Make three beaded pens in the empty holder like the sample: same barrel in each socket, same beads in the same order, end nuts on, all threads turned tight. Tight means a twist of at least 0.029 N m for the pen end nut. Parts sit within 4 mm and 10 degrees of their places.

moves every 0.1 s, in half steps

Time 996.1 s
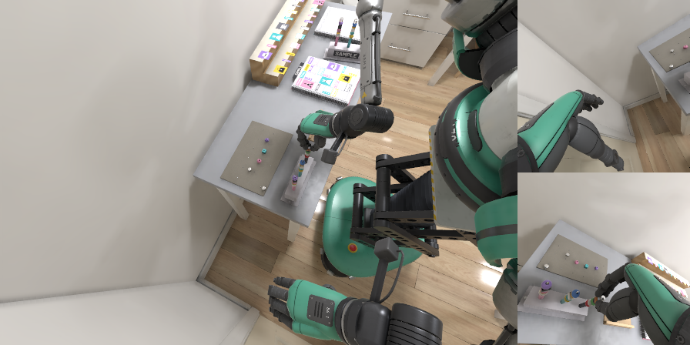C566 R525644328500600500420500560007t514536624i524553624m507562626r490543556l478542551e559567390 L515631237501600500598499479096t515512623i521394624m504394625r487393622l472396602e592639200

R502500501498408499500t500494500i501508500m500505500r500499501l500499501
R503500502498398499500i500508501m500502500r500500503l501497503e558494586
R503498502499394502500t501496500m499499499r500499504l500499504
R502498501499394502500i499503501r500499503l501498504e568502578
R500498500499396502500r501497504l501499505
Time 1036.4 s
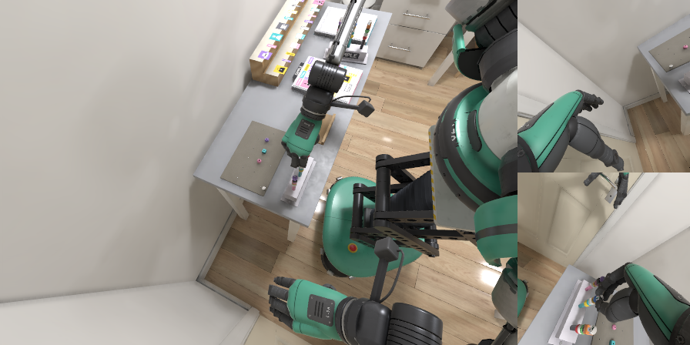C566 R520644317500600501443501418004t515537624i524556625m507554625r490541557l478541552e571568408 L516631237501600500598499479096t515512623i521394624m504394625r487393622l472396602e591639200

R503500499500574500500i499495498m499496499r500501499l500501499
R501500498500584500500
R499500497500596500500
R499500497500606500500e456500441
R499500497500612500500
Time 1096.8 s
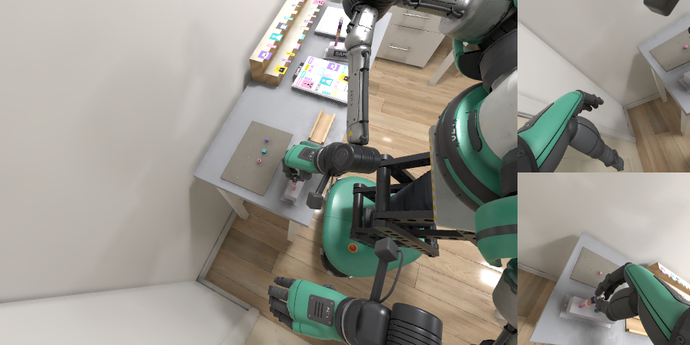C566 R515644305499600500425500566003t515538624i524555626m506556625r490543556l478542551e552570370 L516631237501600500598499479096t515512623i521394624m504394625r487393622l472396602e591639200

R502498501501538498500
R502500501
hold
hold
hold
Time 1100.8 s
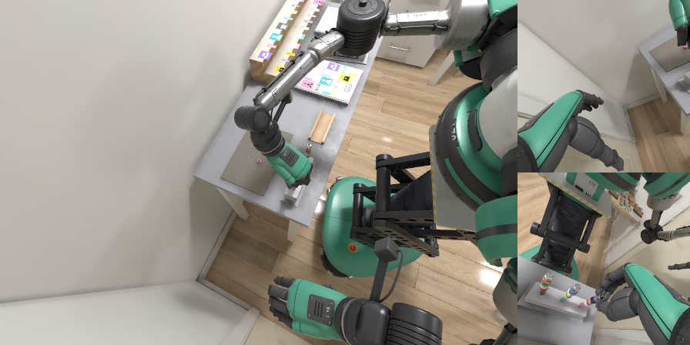C566 R514644306500600501576501435003t514538624i524557625m506554625r490540561l479540554e551592374 L515631237501600500598499479096t515512623i521394624m504394625r487393622l472396602e592639200

R502496501498618499500t502508497r500500497l500500498e535494618
R503498499498618499500
R503498499497616501500e543468593
R503496499497608501500r500501498l500501499e538444569
R503496499497596501500
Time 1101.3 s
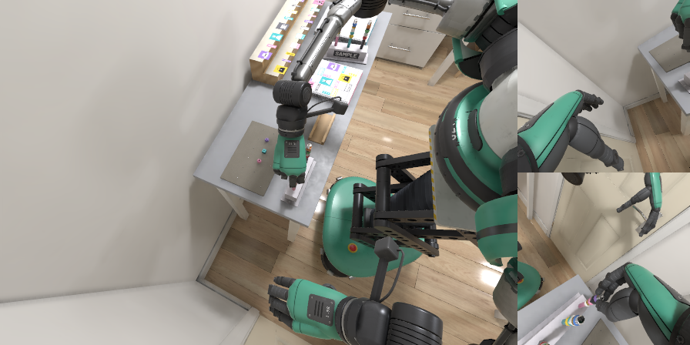C566 R515644306500600501487501401003t514538624i524557625m506554625r490540558l479540552e560586398 L516631237501600500598499479096t515512623i521394624m504394625r487393622l472396602e592639200

R503498499499586502500e520426521
R503500499500582500500
R503500499498578499500r499501499l500501499e505460496
R504498498498576499500
R503498499498580499500
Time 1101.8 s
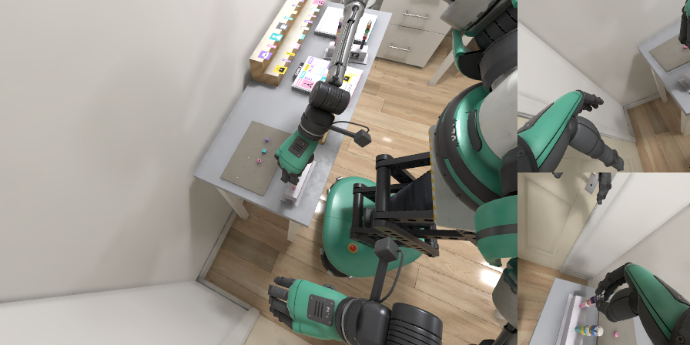C566 R515644306500600500427500432003t514538624i524557625m506554625r490542556l478542551e563573400 L515631237501600500598499479096t515512623i521394624m504394625r487393622l472396602e591639200

R501498498500592500500i498494498r500502499
R499500497500604500500
R499500497500612500500
R499498497501616498500e460502407
R499500497503620499500
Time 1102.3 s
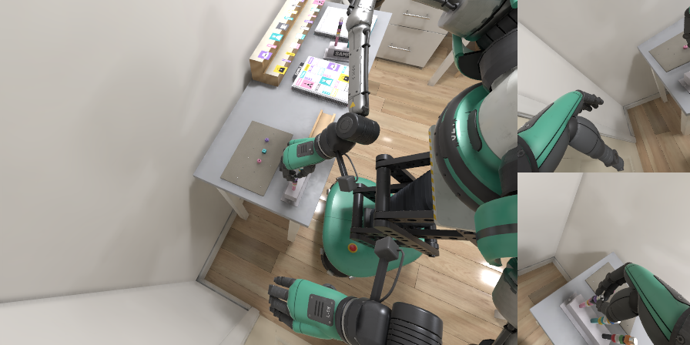C566 R515644306500600499402500518003t513537624i524556625m506555625r490543556l478542551e555573386 L516631237501600500598499479096t515512623i521394624m504394625r487393622l472396602e591639200

R501500498503614499500e469512396
R501500498503596499500t504509498
R503498499501572498500
R503498499501540498500
R502500501501516498500
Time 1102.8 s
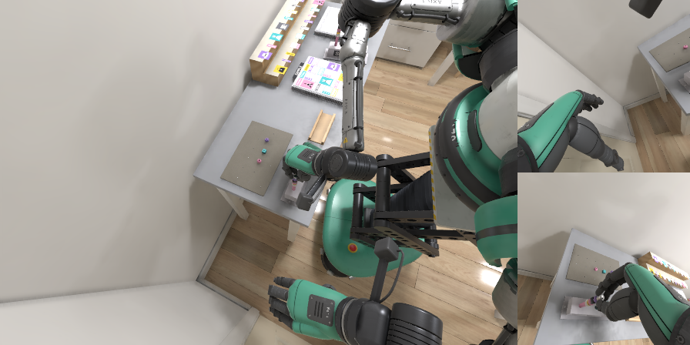C566 R515644305500600500431500573003t513538624i524556625m506555625r490543556l478542551e550576368 L515631237501600500598499479096t515512623i521394624m504394625r487393622l472396602e591639200

hold
hold
R500500500500504500500t504506498i499496499m500497499
Rt501502500i500499500m500499500
R502500501500486500500t500499500i500501500m500501500
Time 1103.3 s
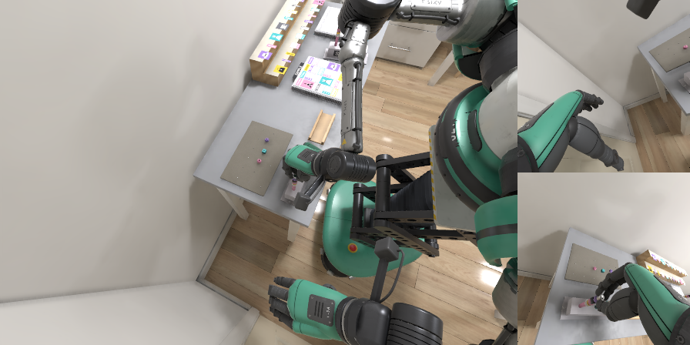C566 R515644305500600500433500574004t513537624i524557625m506556626r490543556l478542551e550577367 L516631237501600500598499479096t515512623i521394624m504394625r487393622l472396602e591639200

R502500501500458500500t500498500i500501500m500501500
R502500501500428500500t500498500i500502500m500502500e513478557
R502498501500408500500t500498500i500502500m500503500
R501498503500398500500t501496500i500505500m500506500r500499502l500499501e526482585
R501500503500394500500r500498504l500498504
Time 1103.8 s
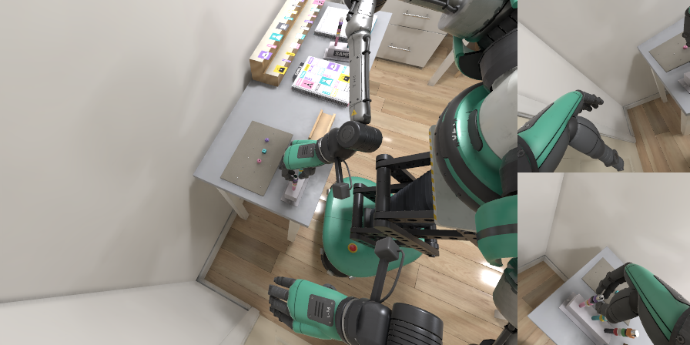C566 R515644305500600500401500512013t513533624i524561625m506561626r490542557l478541551e554573382 L516631237501600500598499479096t515512623i521394624m504394625r487393622l472396602e591639200

R499500502500394500500t502497500i500503500r500497505l500499503e535498586
R500496500499396502500r500499506l501499505
R502496501497402501500e533498559
R501500503498408499500t501501500i500499500m500499500r500500505l501499505e525494540
R496498502497420501500t500505500i500495500m500494500e516490521
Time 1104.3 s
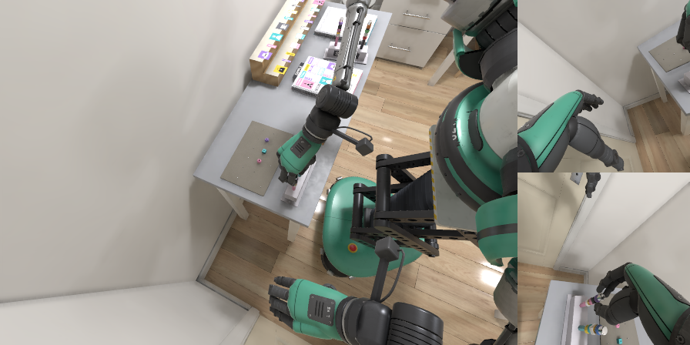C566 R515644306500600501426501432016t515532624i524562625m506562626r490541565l479539558e562572398 L516631237501600500598499479096t515512623i521394624m504394625r487393622l472396602e592639200

R496498500497432501500
R497498501497454501500i500495500m500494499
Rt500504500i500495500m500494499
R500500500t500504500i500495500m500494500
Rt500499500m501500500
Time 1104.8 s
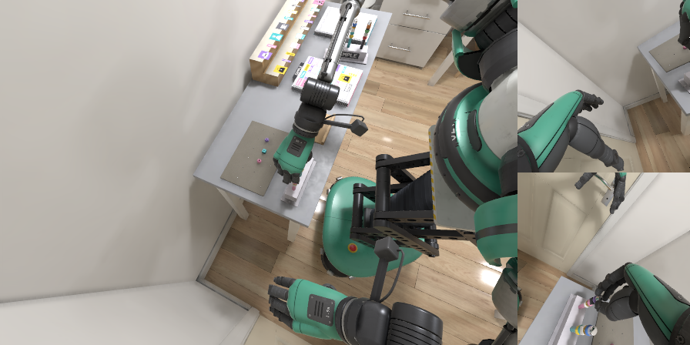C566 R515644306500600499447499415005t515536625i525556626m506554626r490540566l479539559e563573400 L516631237501600500598499479096t515512623i521394624m504394625r487393622l472396602e591639200

R501502498500518500500t501505498i499498499m500499499
R502502501501546498500t501511496i498497498m500497497r500500497l500500498e498502496
R503500499501568498500t501513496i498496498
R501500498500580500500t502512496m500495497r500500497l501500497
R501500498500586500500t502512496i499494498r500500497l501501497
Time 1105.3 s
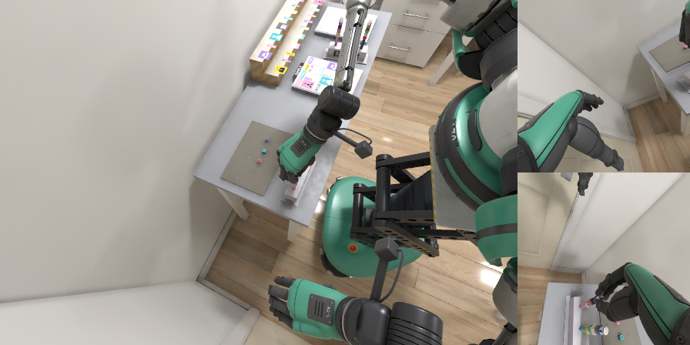C566 R515644306500600500413500450003t513537624i524556625m507556625r490540563l479539557e561573398 L516631237501600500598499479096t515512623i521394624m504394625r487393622l472396602e591639200

R501500498500588500500t503511496m499493497r500500497
R501500498502588501500r500500497l500500498e470496438
R501500498502588501500t505511496i499496498r500500497l500500498
R500500500501588498500
R501500498501588498500t504510497i498495498m500494497r500501497l500501498e474504422
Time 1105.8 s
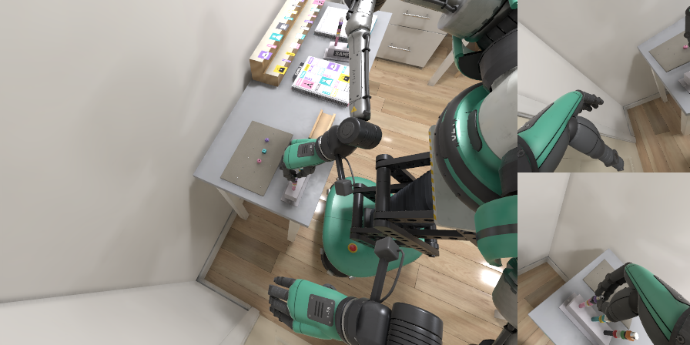C566 R515644306500600499403500524001t513539623i524555625m506555625r490540559l479540554e554574384 L516631237501600500598499479096t515512623i521394624m504394625r487393622l472396602e591639200

R501500498501588498500
R499500497503586499500e482504420
R501502498501574498500r499501499l500501499
R502502501503544499500
hold
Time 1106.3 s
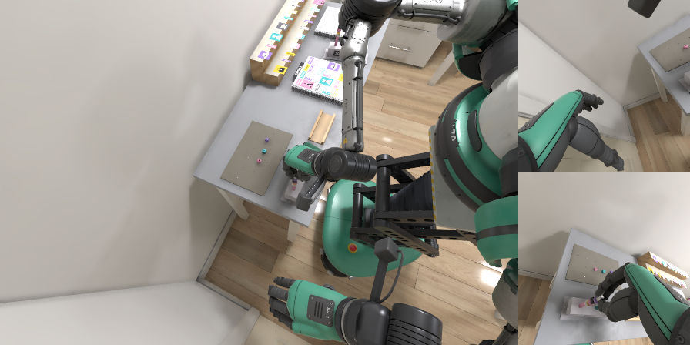C566 R515644305500600500432500573002t511539623i524554625m506556625r490542557l478541552e550576368 L515631237501600500598499479096t515512623i521394624m504394625r487393622l472396602e591639200

R502502501t506510497i499496499r500501499l500501499
hold
R502500501498500499500t504506498i499497499m500496498
R500500500498504499500t501501500i500499500m500499500r500500501l500499501
R500500500500506500500t500499500i500501500m500501500r500499501e500496496
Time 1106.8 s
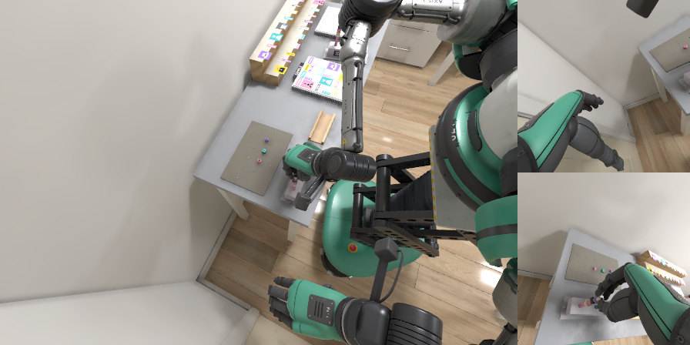C566 R515644305500600500433500574003t511538623i524555625m506557626r490542556l478542551e550576367 L515631237501600500598499479096t515512623i521394624m504394625r487393622l472396602e591639200

Rt500498500i500502500m500502500e501492491
R502500501500502500500t500498500i500502500m500502500
Rt500497500i499503500m500503500
Rt502494501i500507500m500506500r500500502l501500502
R500500500t503495501i500508500r500499504l501498503
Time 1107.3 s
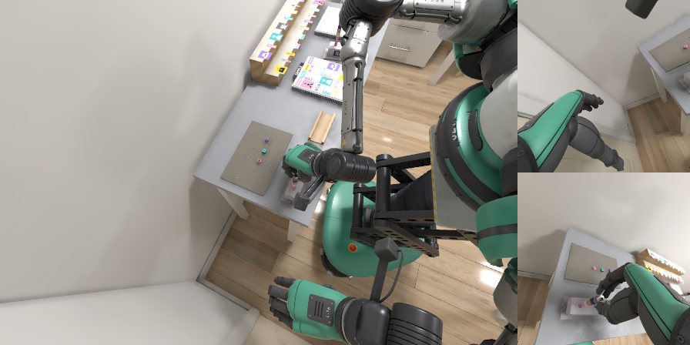C566 R515644305500600500434500575013t511533624i524561625m506562626r490541558l478541553e550575366 L516631237501600500598499479096t515512623i521394624m504394625r487393622l472396602e592639200

Rt503496501i500506500m500503500r500499503l500499502
R500498500t503498500i500502500r500499506l501498503
R500486500t502493500i500505500m500505500l501498503
R502470501t501498500i499500500m500501500r500500504
R503454507500494500500t500493500i500505500m500506500r500500502l500500502
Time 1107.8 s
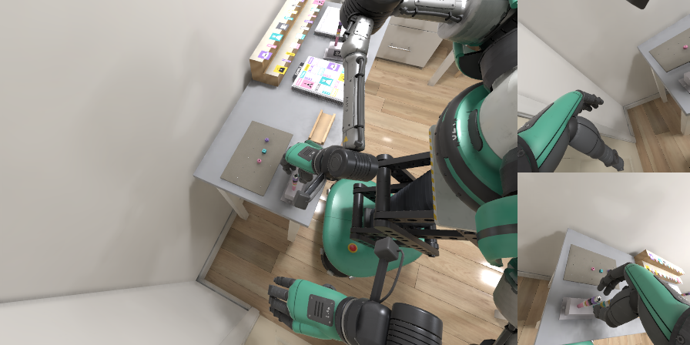C566 R515640305500600500434500575024t515527624i524567625m506567626r490540565l479538557e551574367 L515631237501600500598499479096t515512623i521394624m504394625r487393622l472396602e592639200

R505446512500488500500t500490500i500509500m500510500
R508454521500478500500t500485500i500515500m500515500r500500501
R511468528500470500500t500482500i500518500m500517500l500501501
R513478533500466500500t500485500i500514500m500514500
R513482533500464500500
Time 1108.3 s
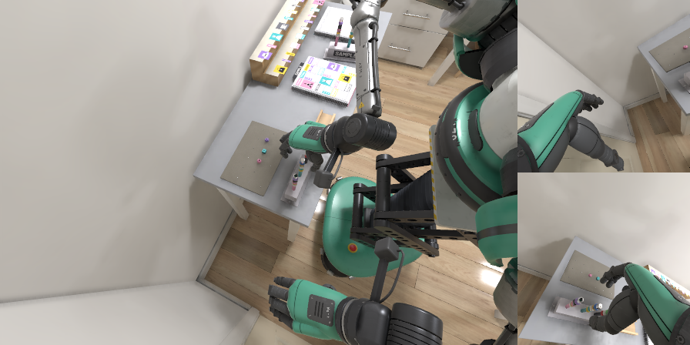C566 R517631312500600500419500558066t515507624i524587626m506587626r490540566l478539559e554568378 L516631237501600500598499479096t515512623i521394624m504394625r487393622l472396602e592639200

R513484533500464500500e525482559
R514484531500464500500
R514484531500464500500
R513482533500464500500
R513482533500464500500
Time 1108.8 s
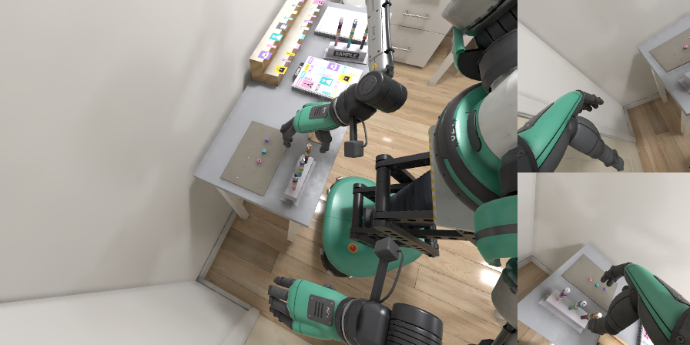C566 R521627320500600500404500529070t515504624i524589626m506589626r490540566l478539559e561565394 L515631237501600500598499479096t515512623i521394624m504394625r487393622l472396602e591639200

R515482534500464500500
R513484533500464500500
R513484533500464500500
R511486532500464500500e549504555
R512486530500468500500
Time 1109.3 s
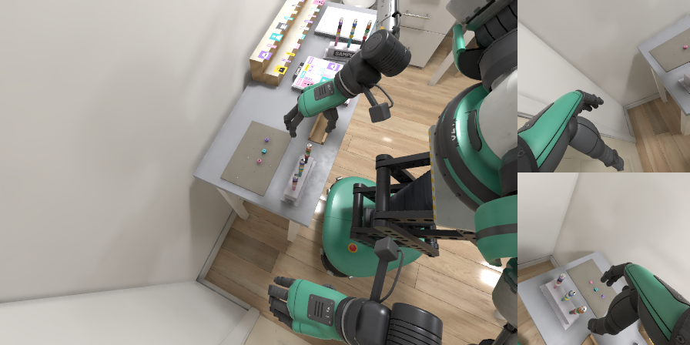C566 R524623328500600500400500497070t515504624i524589626m506589626r490540566l478539559e573567410 L515631237501600500598499479096t515512623i521394624m504394625r487393622l472396602e591639200

R509488524500474500500
R509492517500482500500
R504494509500490500500
hold
hold
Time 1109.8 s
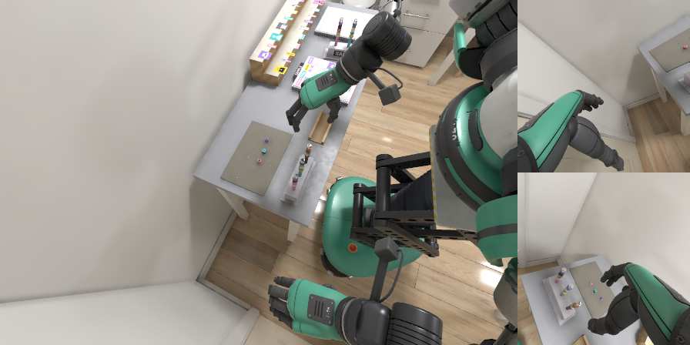C566 R525621331500600500401500486070t515504624i524589626m506589626r490540566l478539559e579568416 L516631237501600500598499479096t515512623i521394624m504394625r487393622l472396602e592639200

hold
hold
R500500500
hold
hold
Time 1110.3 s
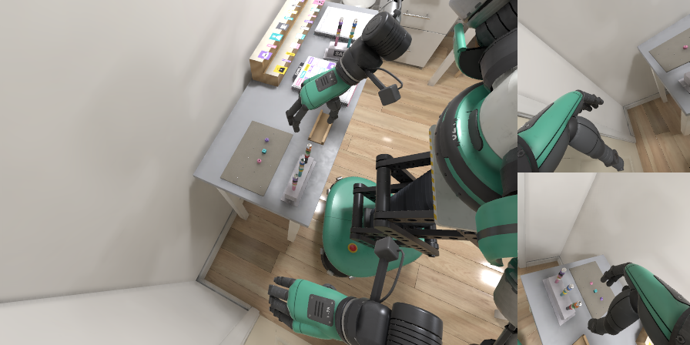C566 R525621331500600500401500486070t515504624i524589626m506589626r490540566l478539559e579568416 L516631237501600500598499479096t515512623i521394624m504394625r487393622l472396602e592639200

hold
hold
hold
hold
hold
